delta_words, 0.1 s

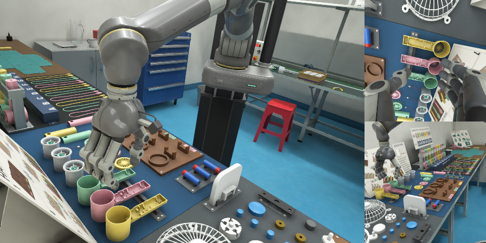R -100 370 513, 1 100 1, -58 1 -82, 70, tips 0 -47 176, 30 46 178, 0 46 178, -30 46 178. Base. Camera 502, 5 42 91, 99 -12 0

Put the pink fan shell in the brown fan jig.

R left 30 down 18 near 14 tipnear 1 cw 7 open 1t500499499i500500500m500500500r500500500 B500500500
